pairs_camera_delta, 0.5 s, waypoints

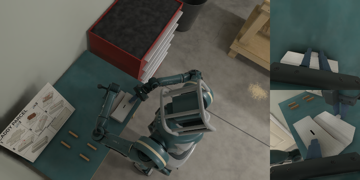R -30 79 1544, -74 61 27, -53 -79 31, 0. L -195 44 1558, -32 26 91, 50 -77 39, 23. Base. Camera 1491, 8 -41 -91

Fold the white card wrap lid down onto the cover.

R: position x=+0 y=+1 z=+3 rotation rx=+0.2 ry=+0.5 rz=+0.0 | L: position x=+40 y=+2 z=-47 rotation rx=+14.8 ry=-22.5 rz=+12.2 grip=-11 | base forward=+0 left=+0 turn_left=+0.0
